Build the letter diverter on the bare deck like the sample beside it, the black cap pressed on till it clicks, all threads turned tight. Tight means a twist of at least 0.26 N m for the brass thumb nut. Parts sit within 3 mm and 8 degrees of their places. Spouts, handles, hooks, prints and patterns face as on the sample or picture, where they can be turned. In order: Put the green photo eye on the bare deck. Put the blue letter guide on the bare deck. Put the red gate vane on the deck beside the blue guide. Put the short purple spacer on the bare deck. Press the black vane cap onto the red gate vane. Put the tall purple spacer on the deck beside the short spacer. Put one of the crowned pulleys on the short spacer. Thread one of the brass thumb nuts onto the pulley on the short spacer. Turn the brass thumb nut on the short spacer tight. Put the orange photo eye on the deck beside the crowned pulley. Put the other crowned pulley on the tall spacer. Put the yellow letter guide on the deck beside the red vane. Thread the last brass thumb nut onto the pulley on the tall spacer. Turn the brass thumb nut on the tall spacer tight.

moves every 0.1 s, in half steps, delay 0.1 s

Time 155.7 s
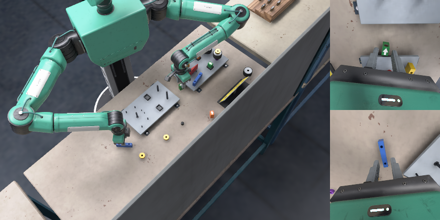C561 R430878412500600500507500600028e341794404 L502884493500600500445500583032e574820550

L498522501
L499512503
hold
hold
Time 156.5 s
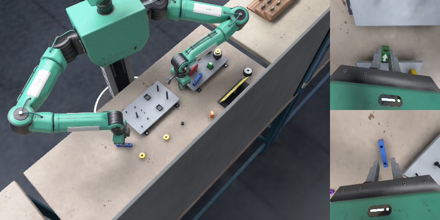C561 R430878412500600500507500600028e341794404 L502887493500600500445500583016e574821551

hold
hold
L498474501
L496450498
L490432490500510500500
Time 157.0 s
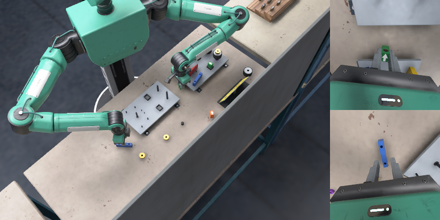C561 R430878412500600500507500600028e341794404 L502882493500600500445500583016e574819550

L483420483500520500500
L476412475500532500500
L469412470500544500500
L464416462500550500500e484454424
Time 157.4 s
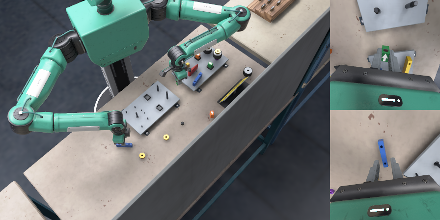C561 R430878412500600500507500600028e341794404 L496861486500600500470500596016e574811540

L459426455500554500500
L455446449500560500500
L455474449500564500500
L452500445500566500500
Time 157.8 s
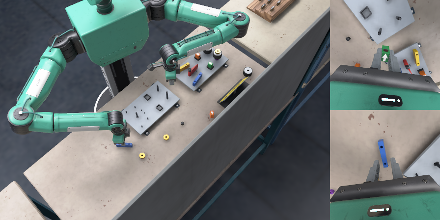C561 R430878412500600500507500600028e341794404 L487852475500600500517500599016e568805522

L452526445500566500500
L455548449498564501500
L458562454498560501500
L465560463497552499500e469528456
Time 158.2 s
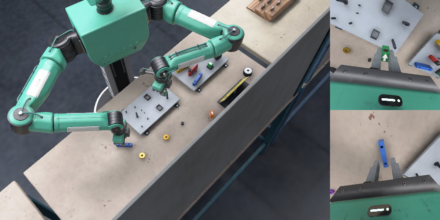C561 R430878412500600500507500600028e341794404 L478861464500600501556500583016e560811507

L473552472497540499500
L484540484498522501500
L493532493
L497520499
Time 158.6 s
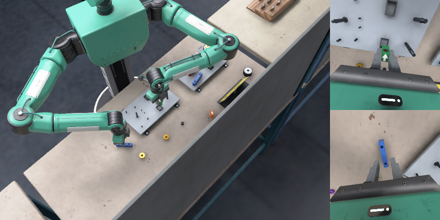C561 R430878412500600500507500600028e341794404 L474871460500600500571500570016e556816502

hold
hold
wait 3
L502498503
hold
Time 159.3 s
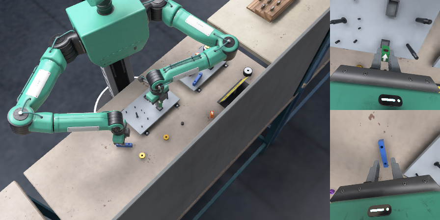C561 R430878412500600500507500600028e341794404 L474872460500600499571500570016e556816502

hold
hold
L498500501
L498504501
L498508501
